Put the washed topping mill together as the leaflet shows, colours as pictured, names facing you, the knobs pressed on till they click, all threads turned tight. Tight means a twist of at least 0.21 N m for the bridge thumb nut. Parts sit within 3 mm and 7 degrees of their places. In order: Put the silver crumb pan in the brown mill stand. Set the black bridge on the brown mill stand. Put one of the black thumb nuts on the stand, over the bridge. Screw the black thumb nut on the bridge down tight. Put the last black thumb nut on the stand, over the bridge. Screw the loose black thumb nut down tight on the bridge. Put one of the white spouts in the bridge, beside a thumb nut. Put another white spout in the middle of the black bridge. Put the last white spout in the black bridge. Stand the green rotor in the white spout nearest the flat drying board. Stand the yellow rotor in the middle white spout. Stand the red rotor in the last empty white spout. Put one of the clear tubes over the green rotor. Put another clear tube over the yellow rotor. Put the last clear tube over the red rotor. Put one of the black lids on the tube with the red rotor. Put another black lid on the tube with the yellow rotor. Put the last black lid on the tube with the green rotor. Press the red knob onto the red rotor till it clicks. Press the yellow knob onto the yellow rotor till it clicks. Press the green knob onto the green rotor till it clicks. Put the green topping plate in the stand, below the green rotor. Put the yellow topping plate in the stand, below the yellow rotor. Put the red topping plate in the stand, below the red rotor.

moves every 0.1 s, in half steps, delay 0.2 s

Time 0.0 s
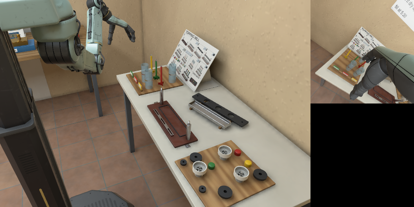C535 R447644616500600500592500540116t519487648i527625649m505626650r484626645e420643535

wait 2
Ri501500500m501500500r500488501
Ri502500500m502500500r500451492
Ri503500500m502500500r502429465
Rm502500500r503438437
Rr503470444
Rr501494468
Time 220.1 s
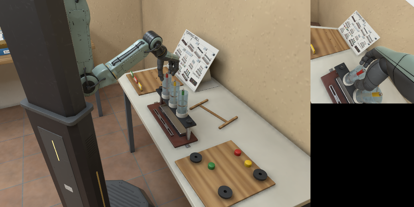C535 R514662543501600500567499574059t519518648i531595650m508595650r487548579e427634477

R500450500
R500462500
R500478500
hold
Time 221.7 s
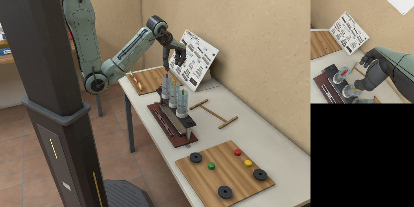C535 R522646534500600500574500567059t519517648i531595650m508595650r487548579e436634481

B504500445
B505500441
B505500438
R502500499 B504500436
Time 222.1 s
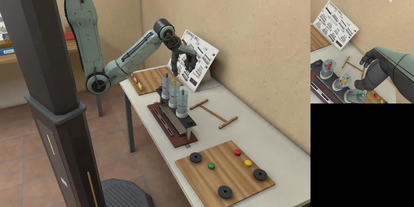C535 R533646519500600500584500555059t519517648i531595650m508595650r487548579e439634480

B504500434
R499498499 B505500432
B505500432
B505500432
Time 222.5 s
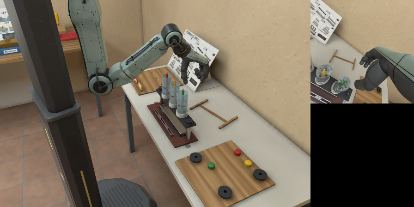C535 R543646498500600500593500537059t519517648i531595650m508595650r487548579e443634478

B505500433
B505500434
B504500437
B504500440
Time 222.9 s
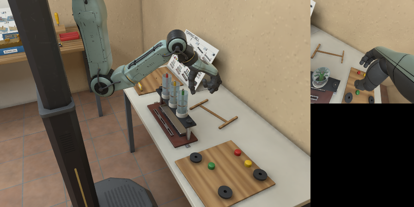C535 R549646474500600500599500517059t519517648i531595650m508595650r487548579e447634476

B504500444
B504500448
B504500453
B503500459
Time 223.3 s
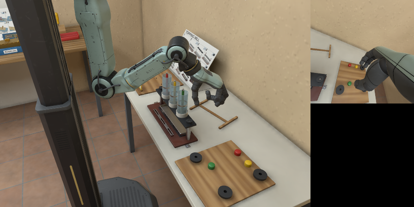C535 R550646453500600500600500499059t519517648i531595650m508595650r487548579e450634473

B502500464
R500500502 B502500470
B502500477
B501500484
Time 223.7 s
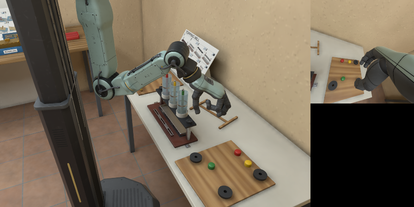C535 R548646439500600500599500487059t519517648i531595650m508595650r487548579e451634470

R502500502 B501500490
hold
hold
hold
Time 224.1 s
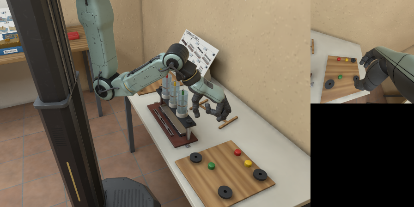C535 R547646434500600500598500482059t519517648i531595650m508595650r487548579e452634469

R500502500 B500500500
R500512500e500512500
R500526500e500526500
R500530500e502534500
R500522500e502526498
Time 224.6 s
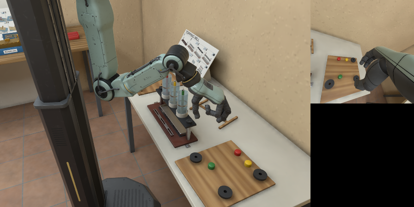C535 R547648434500600500598500482059t519517648i531595650m508595650r487548579e452635469

hold
hold
hold
R500502500
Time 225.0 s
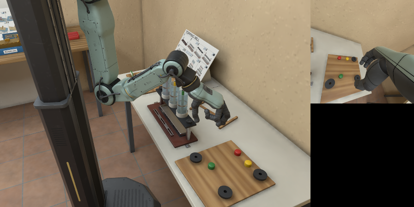C535 R547652434500600500598500482059t519517648i531595650m508595650r487548579e452640469

hold
R504504499t501498500i500502500m500502500
R519512497500502500500t501497500
R537522494500504500500i500502500m500502500
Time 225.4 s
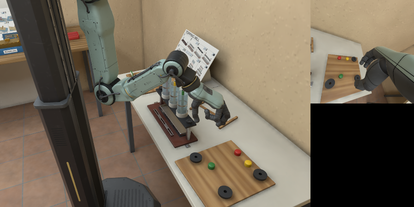C535 R547652434500600500598500482059t519517648i531595650m508595650r487548579e452640469

R556534493500504500500
R567542489500506500500
R575548488500506500500
R581552487500508498500
